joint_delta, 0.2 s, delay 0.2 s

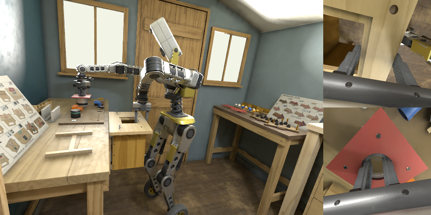R joints 94 44 -102 51 99 -84 142, 567 -400 977, 0 0 -100, -70 72 0, 20. L joints 101 9 -118 123 85 -62 8, 267 13 900, 0 1 -100, -97 25 0, 58. Torso joints 444. Base. Camera 713 891 1251, -55 -80 -25, -84 54 10

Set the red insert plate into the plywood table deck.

R501502500504499500502512 L484489477497457512526490 T501
